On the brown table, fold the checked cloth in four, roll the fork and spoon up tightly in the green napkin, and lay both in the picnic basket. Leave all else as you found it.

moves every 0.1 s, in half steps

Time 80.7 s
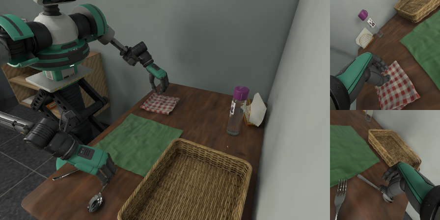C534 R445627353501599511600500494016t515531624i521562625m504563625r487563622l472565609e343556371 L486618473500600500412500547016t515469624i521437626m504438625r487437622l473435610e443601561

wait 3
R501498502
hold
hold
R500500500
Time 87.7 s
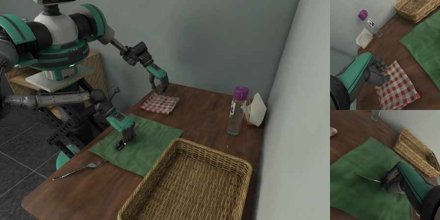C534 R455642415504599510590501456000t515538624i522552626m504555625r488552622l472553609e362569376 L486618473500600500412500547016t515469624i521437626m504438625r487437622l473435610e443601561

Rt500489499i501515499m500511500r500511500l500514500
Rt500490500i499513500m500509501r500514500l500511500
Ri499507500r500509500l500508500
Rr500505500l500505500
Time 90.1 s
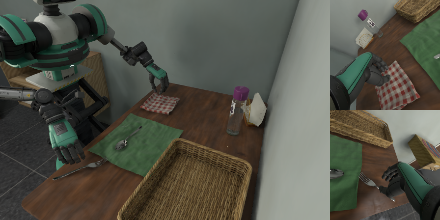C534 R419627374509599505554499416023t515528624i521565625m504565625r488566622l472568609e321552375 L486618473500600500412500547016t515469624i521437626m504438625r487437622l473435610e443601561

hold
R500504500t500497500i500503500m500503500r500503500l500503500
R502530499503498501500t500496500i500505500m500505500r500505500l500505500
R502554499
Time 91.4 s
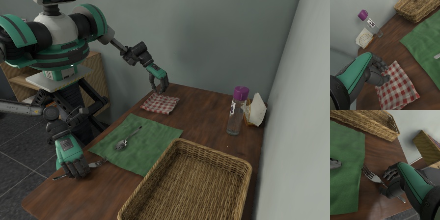C534 R419643373509599506556500417030t515524624i521569625m504569625r488570622l472572609e326557374 L486618473500600500412500547016t515469624i521437626m504438625r487437622l473435610e443601561

Rt500504500i500495500r500495500l500495500
Rt500504500i500495500m500496500r500495500l500495500
Ri500495500m500495500r500495500l500495500
Rt500503500i500495500r500495500l500495500
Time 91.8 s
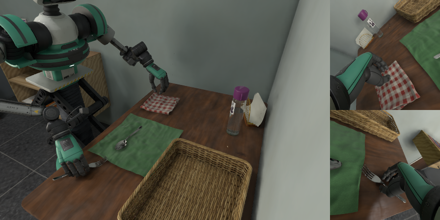C534 R419643373509599506556500417019t515530624i521562626m504564625r488563622l472565609e326557374 L486618473500600500412500547016t515469624i521437626m504438625r487437622l473435610e443601561

Rt500503500i500495500m500496501r500495500l500495500
Rt500504500i500495500m500497501r500495500l500495500
Rt500504500i500494500m500496501r500495500l500495500
Rt499504500i500494499m500496500r500495500l500495500
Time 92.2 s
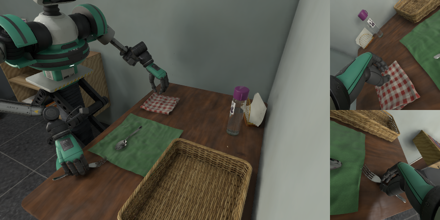C534 R419643373509599506556500417010t516533624i521556626m504559625r488556622l472558609e326557374 L486618473500600500412500547016t515469624i521437626m504438625r487437622l473435610e443601561

Rt499499500i500499499m500496500r500495500l500495500
Rm500496501
Rm500497501
Rm500496501
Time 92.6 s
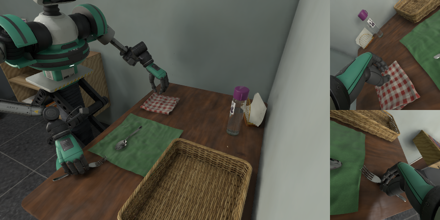C534 R419643373509599506556500417008t515532624i521556625m504554625r488552622l472554609e326557374 L486618473500600500412500547016t515469624i521437626m504438625r487437622l473435610e443601561

Rt500503499m500501500
Rt501509498i499497499m500501500
Rt501514496i499494498m500499499r500499500l500499500
Rt501514496i499493497m500498499
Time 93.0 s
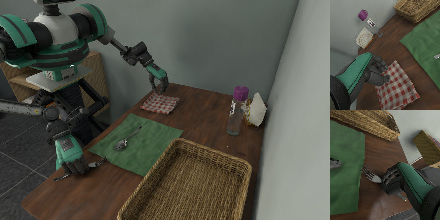C534 R419643373509599506556500417004t515535624i521555625m504553624r488552622l472553609e326557374 L486618473500600500412500547016t515469624i521437626m504438625r487437622l473435610e443601561

Rt501512496i500493497m500497499r500497499
Ri500492497r500497498
Rt500510497r500497498
hold
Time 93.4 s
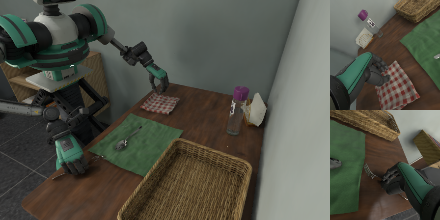C534 R419643373508599506556500417000t516542622i521552624m504550623r488549621l472552609e326557374 L486618473500600500412500547016t515469624i521437626m504438625r487437622l473435610e443601561

Rt499503499i500497499r500501500l500499500
R495500498m500499500
R487498493
R480492488
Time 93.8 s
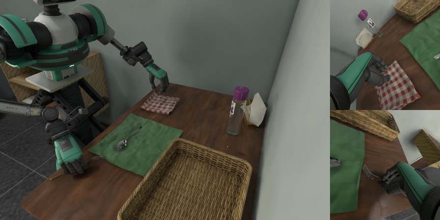C534 R418643373508599506556500417000t515542622i521551623m504550623r488550621l472551609e325556374 L486618473500600500412500547016t515469624i521437626m504438625r487437622l473435610e443601561

R478482489i499497499m500501500
R487468497t499499501i499499500m500502501r500501501
R505454509t499498501i500500501
R525448527500498500500
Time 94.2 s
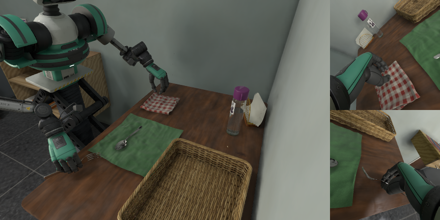C534 R416637372509599506556500417000t515540623i521552624m504551624r488551621l472552609e321553375 L486618473500600500412500547016t515469624i521437626m504438625r487437622l473435610e443601561

R543450543t500501500i500498500l501499500
R557458558500494500500m500499500r500499500e551510485
R566470567498486501500t501506498
R571482572496480502500t501507498i500498499l500499500
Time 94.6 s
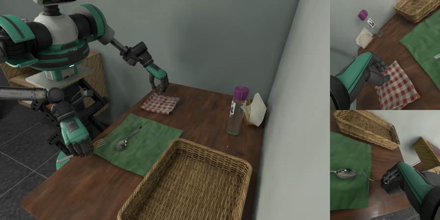C534 R427628383508599506560500420000t515540623i521551625m504551624r488551622l473551609e330555373 L486618473500600500412500547016t515469624i521437626m504438625r487437622l473435610e443601561

R571494576499476503500t501507498i500497499m500499500r500499499
R573496577499474503500t501502499i500498499m500500501r500499500
R574498579498472501500t500502499i500497499m500499500
R577498580498472501500t500504498i500496498
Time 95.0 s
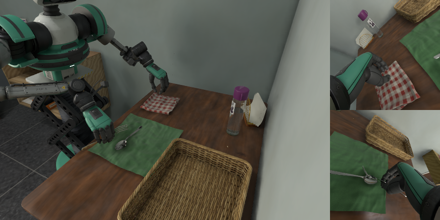C534 R442628399505600506574500432000t515541623i521551625m504551625r488550621l472550609e348561372 L486618473500600500412500547016t515469624i521437626m504438625r487437622l473435610e443601561

R576498578498474501500t500503499i500498499m500500499e592516513
R571504573498476501500t500504499i499498499r500499499e586514519
R561518566498478501500t500505499i499497499m500499500e574516522
R543532548498482501500t501507498i499496498m500499500
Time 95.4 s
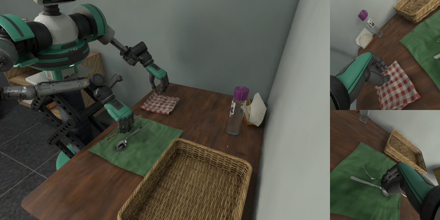C534 R457629414503600505585501447000t515542623i521551625m504551624r488549621l473550609e366564376 L486618473500600500412500547016t515469624i521437626m504438625r487437622l473435610e443601561

R523542527t501508497i500494497m500498499
R509542509499496498500i500494498
R503536501t500505499i500495499l500499500
R500524500t499502499i500497499m500499500
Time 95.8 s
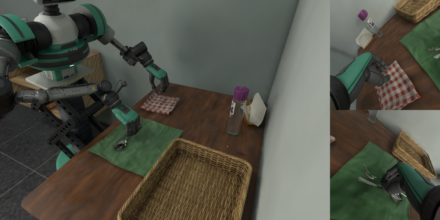C534 R460638418502600505587500451000t515543623i521551624m504550624r488549621l472550610e370568378 L486618473500600500412500547016t515469624i521437626m504438625r487437622l473435610e443601561

Rt499503499
Rt500504499i500496499l501499499
hold
hold
